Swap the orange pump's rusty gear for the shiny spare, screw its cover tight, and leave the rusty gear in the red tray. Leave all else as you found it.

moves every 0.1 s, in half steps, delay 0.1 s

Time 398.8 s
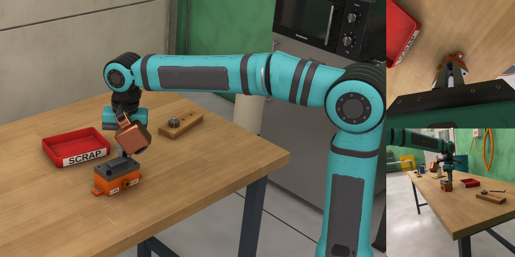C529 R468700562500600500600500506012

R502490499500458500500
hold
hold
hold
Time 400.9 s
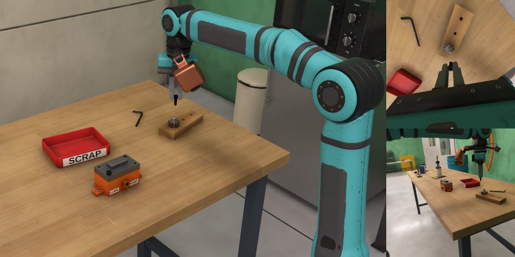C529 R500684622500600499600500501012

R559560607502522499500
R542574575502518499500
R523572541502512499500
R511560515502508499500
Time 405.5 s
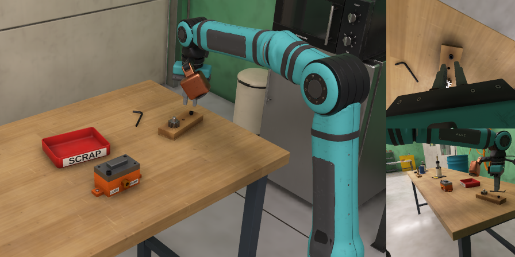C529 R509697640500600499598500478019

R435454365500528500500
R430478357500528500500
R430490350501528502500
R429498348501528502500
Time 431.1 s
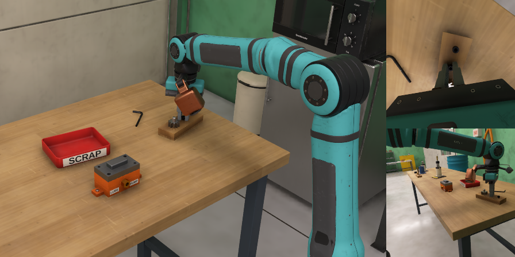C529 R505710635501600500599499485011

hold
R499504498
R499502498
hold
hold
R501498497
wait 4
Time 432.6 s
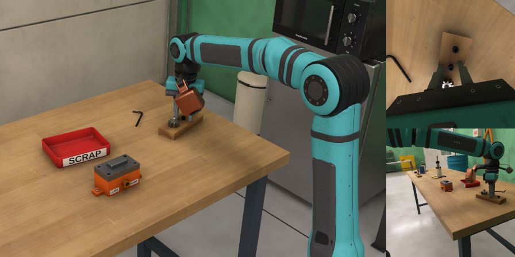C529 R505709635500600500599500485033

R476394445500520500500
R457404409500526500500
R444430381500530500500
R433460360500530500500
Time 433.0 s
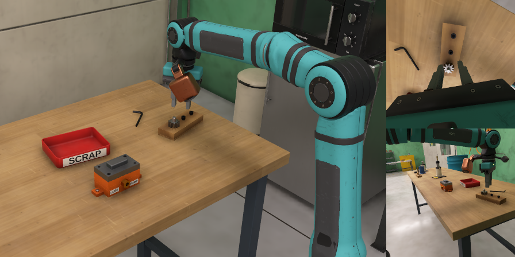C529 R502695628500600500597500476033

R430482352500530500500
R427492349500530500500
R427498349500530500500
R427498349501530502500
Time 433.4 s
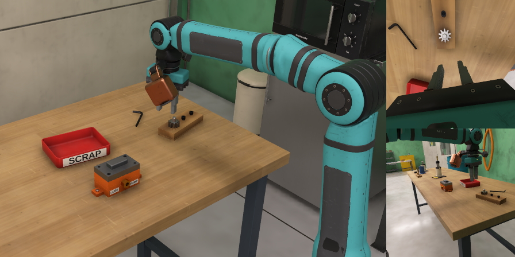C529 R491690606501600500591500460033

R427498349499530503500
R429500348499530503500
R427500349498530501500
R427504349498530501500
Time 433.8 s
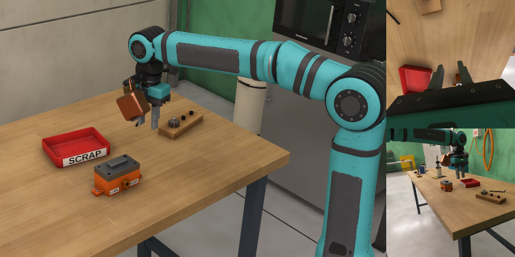C529 R479690582500600501583500445033

R428510353498528501500
R438522371499526503500
R452532395499522503500
R469540434
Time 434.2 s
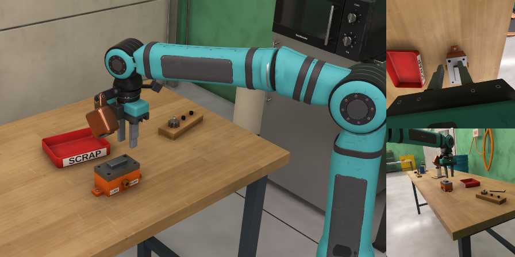C529 R468691559501600501573500432033

R485542465498508501500
R494536487
R501528496
hold
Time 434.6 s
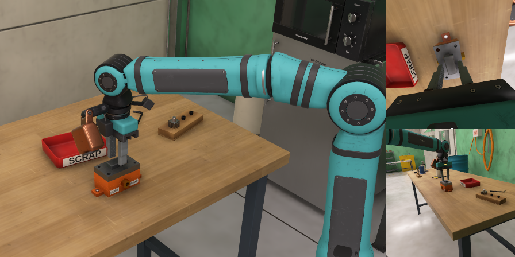C529 R464698551500600500569500427033

hold
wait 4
R503498501
hold
hold
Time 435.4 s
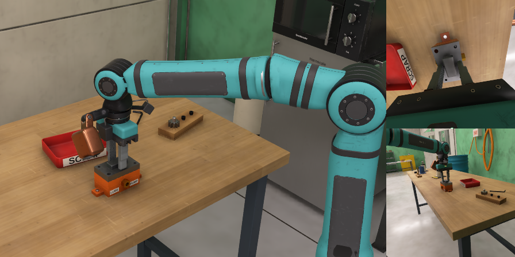C529 R464700551500600500569500427033

R503498501500500500466
hold
R502498499
hold
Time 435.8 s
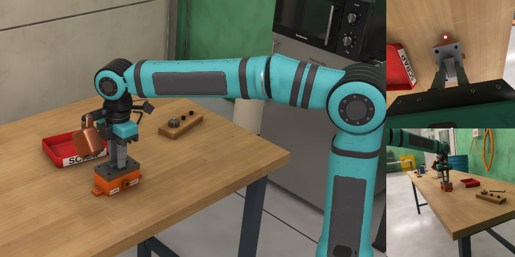C529 R464700551500600500569500427023

R502492499
R502482499
R505464496
R513442488
R533436466
R565442433
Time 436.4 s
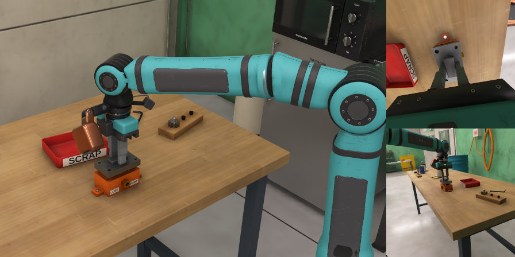C529 R464695550500600500569500427024

R586478412
R589526409
R570568430
R541592458
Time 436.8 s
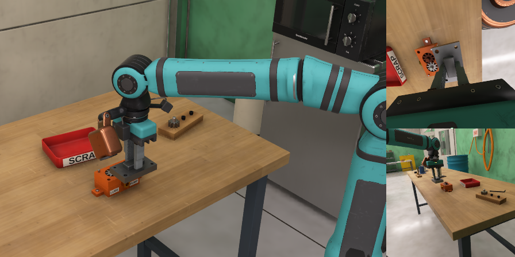C529 R477693537500600500569500427024

R517586482
R507568496
R502544499
R502534499
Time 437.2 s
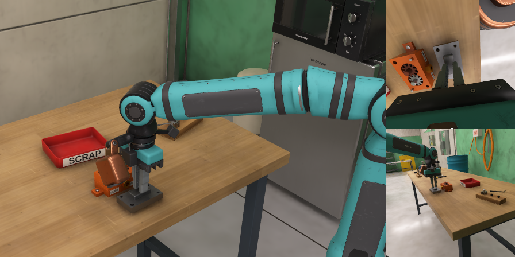C529 R480707534500600500569500427001

R502526499
R502498499
hold
hold
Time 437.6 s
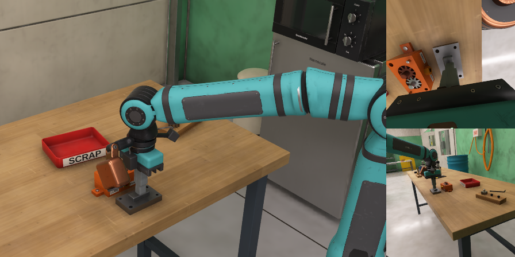C529 R480709534500600500569500427000

hold
hold
R502476499500500500534
R499450504
R484422524501500502500
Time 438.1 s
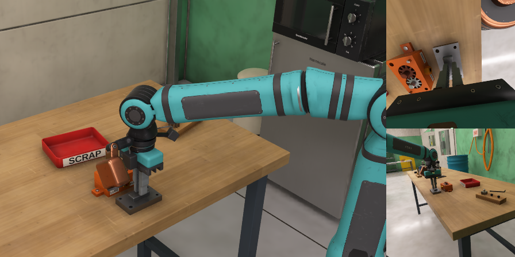C529 R480707534500600500569500427019

R467410548
R446432580
R435464598
R437506593
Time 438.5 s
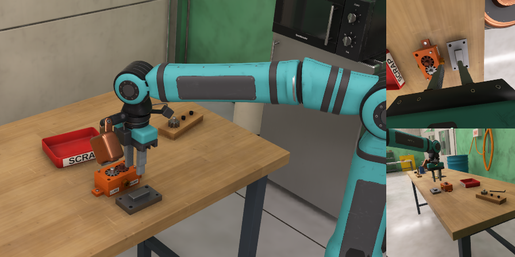C529 R474695542499600500569500427034

R451534572
R473544542
R490542520
R498532507
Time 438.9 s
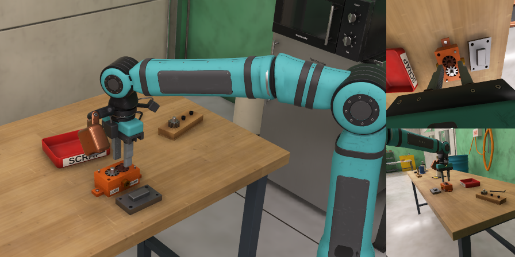C529 R467700553500600500569500427034

R501524502
hold
R502506499
hold
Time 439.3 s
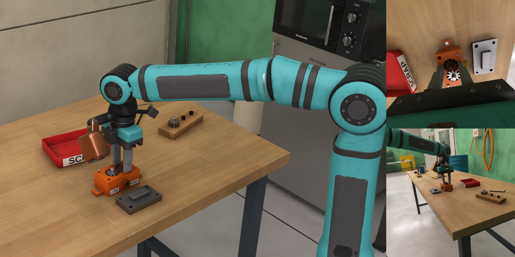C529 R466704554500600500569500427034

hold
hold
R502498499500500500466
hold
hold
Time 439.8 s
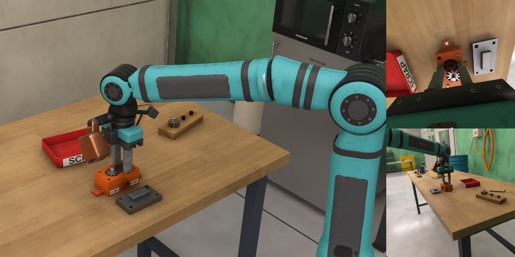C529 R466704554500600500569500427021

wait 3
R502490499
R502478499
R502462499
R502446499
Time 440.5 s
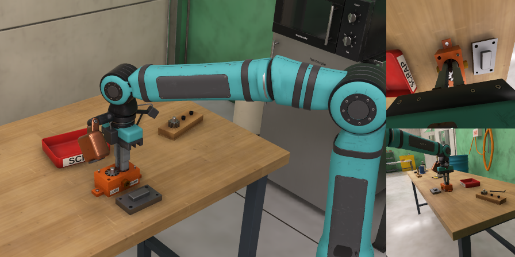C529 R466703554500600500569500427011

R489432512500522500500
R465420534500562500500
R434426563500604500500
R408446588500630500500
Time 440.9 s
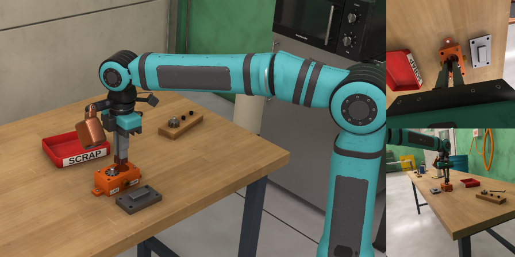C529 R465694555500600500561500421011

R392470603500642500500
R384486612500644500500
R384500612502642499500
R389512608502638499500
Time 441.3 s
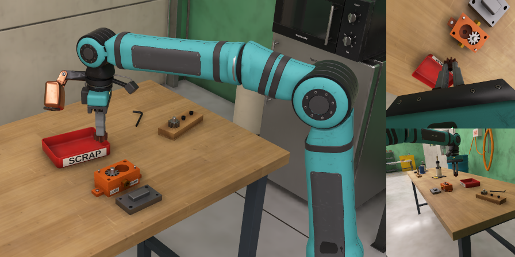C529 R449687570500600499490499400011

R407524590503622501500
R429532568503598501500
R457534543503568501500
R479532521502542499500
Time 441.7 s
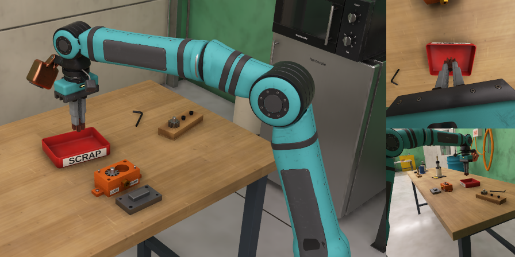C529 R433690586501600499428500430011

R492526507500524500500
hold
hold
hold
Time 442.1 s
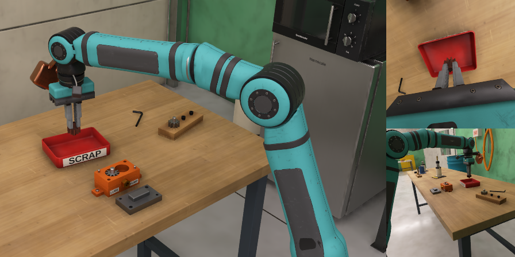C529 R430695589501600500416500446011

hold
R502518499
R502540499
R502554499
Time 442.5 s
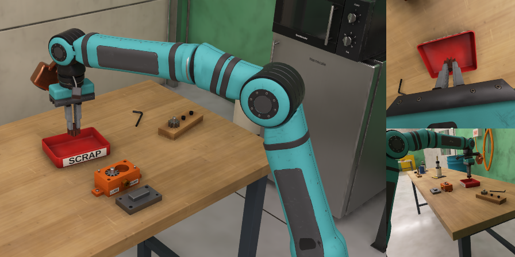C529 R430697589500600500416500446011

R502554499
R502544499
R502532499
R502520499
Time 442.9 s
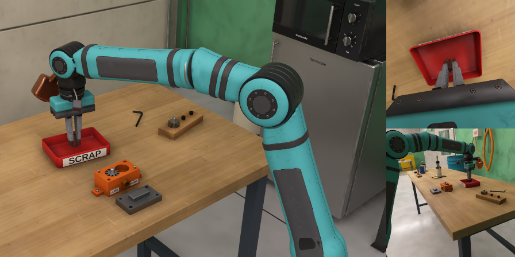C529 R430706589501600499416500446011

R501512497
hold
hold
R502498499
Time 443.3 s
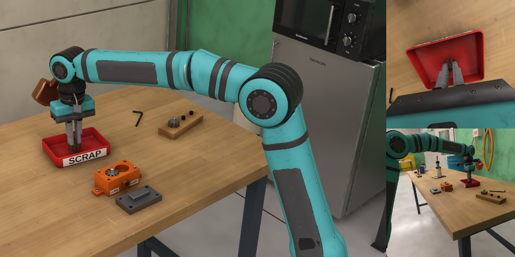C529 R430708589500600500416500446011

hold
hold
R502498499500500500534
hold
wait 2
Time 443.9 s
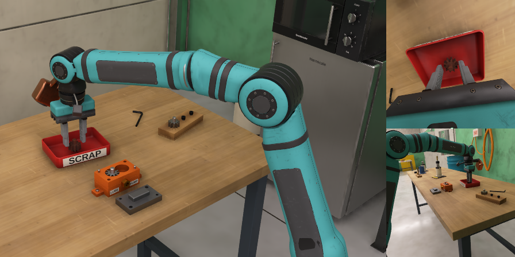C529 R430708589500600500416500446045

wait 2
R502482499
R502458499
R514426506
R537398518
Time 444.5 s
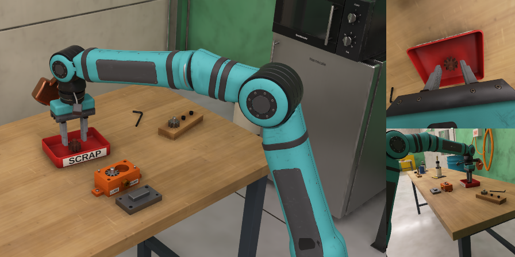C529 R430707589501600499416500446045

R572394534
R607414552
R632446565
R647472573
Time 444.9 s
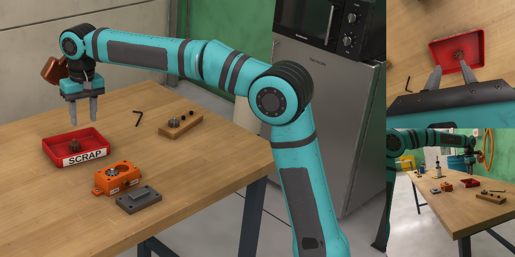C529 R438691593500600500416500446045

R650488576502500499500
R652496576
R652498576
R654498575
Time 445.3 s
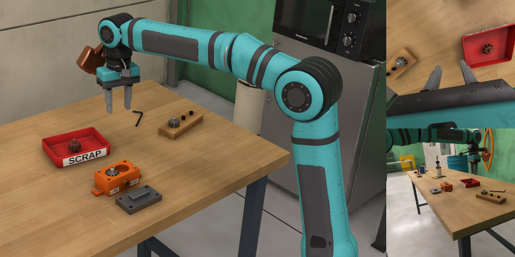C529 R462688605500600500416500446045

R649502575
R642510571
R622520560
R592532545
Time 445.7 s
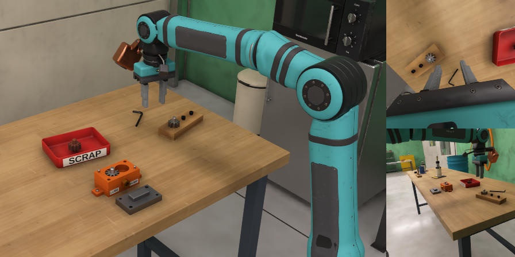C529 R486689617500600500416500446045

R559536528
R531534513
R514526504
hold
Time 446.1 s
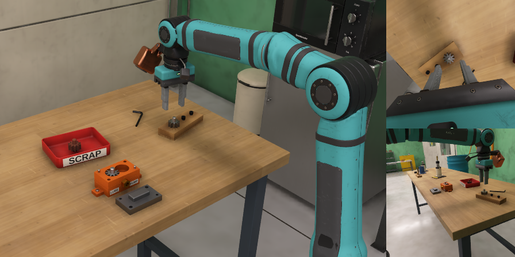C529 R498694624500600500416500446045

hold
hold
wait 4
R499496496
hold
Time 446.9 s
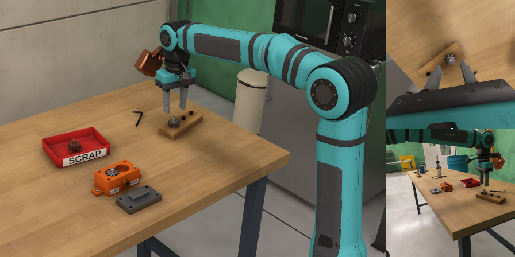C529 R498696624501600500416501446045

hold
hold
hold
R501516497500500500489
R502532499
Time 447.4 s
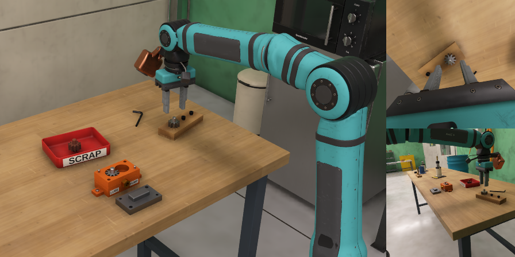C529 R498696624501600500416501446045

R502544499
R502542499
R501532497
R501522497
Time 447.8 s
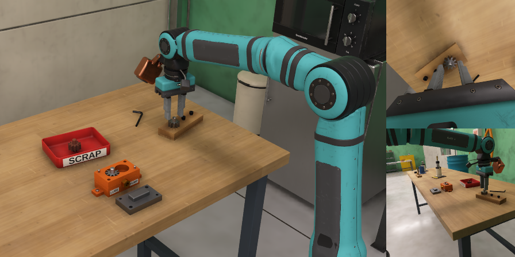C529 R498703624501600500416501446034

hold
hold
hold
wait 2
R501498497501500502466
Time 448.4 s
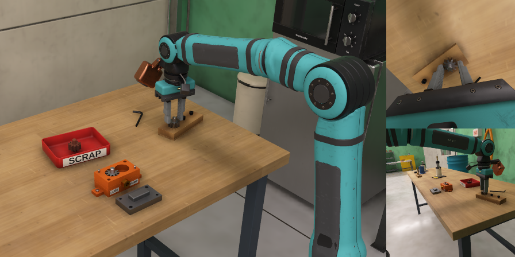C529 R498705624501600500416501446034

hold
hold
R501496497500500500500
R501490497
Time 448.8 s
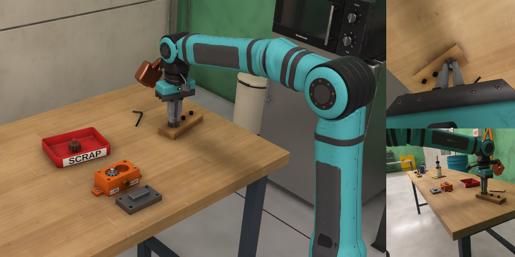C529 R498706624500600500416500446011

R501476497
R497452490
R490422476500498500500
R476410445500496500500
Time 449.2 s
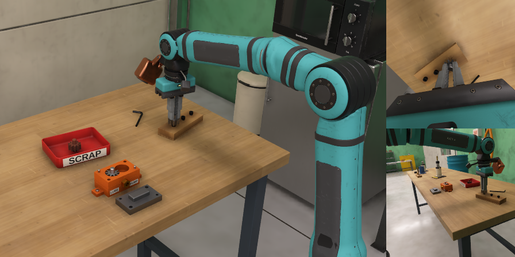C529 R498702624500600500416500446011

R460414406
R445438371500494500500
R436462350
R434482343500494500500
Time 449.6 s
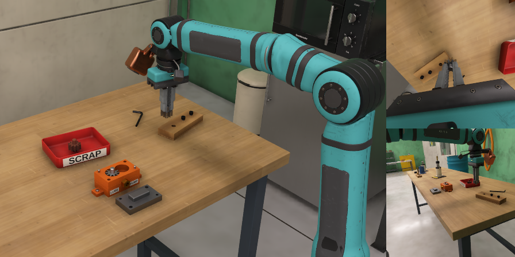C529 R491689609500600500417501444011

R431494339
R430498338498494501500
R430498338
R432502339498494501500
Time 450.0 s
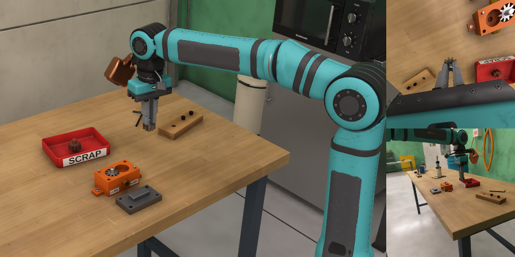C529 R480688584501600501419501442011

R434508343
R442522361498496501500
R453538391498496501500
R469546428
